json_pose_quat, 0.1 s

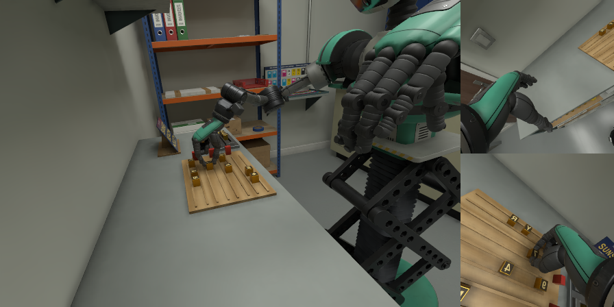R 588 -87 34, -1 1 -100, 100 5 -1, 6, tips 15 31 124, 16 60 125, 7 43 72, -10 40 64, -21 40 57. L 402 360 234, 0 0 -100, -100 0 0, 96, tips 15 12 123, 21 -106 124, 4 -106 125, -12 -107 122, -28 -104 102. Camera 623 563 317, -15 -91 -37, -98 19 -8
{"right": {"position": [0.588, -0.087, 0.034], "rotation": [0.004, -0.688, -0.725, 0.000], "gripper": 0.006, "thumb": [0.015, 0.031, 0.124], "index": [0.016, 0.060, 0.125], "middle": [0.007, 0.043, 0.072], "ring": [-0.010, 0.040, 0.064], "little": [-0.021, 0.040, 0.057]}, "left": {"position": [0.402, 0.360, 0.234], "rotation": [0.003, 0.707, -0.707, -0.001], "gripper": 0.096, "thumb": [0.015, 0.012, 0.123], "index": [0.021, -0.106, 0.124], "middle": [0.004, -0.106, 0.125], "ring": [-0.012, -0.107, 0.122], "little": [-0.028, -0.104, 0.102]}}

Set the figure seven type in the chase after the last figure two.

{"right": {"position": [0.588, -0.087, 0.045], "gripper": 0.000, "thumb": [0.017, 0.049, 0.119], "index": [0.019, 0.044, 0.120], "middle": [0.007, 0.043, 0.069], "ring": [-0.010, 0.040, 0.061], "little": [-0.021, 0.040, 0.056]}}
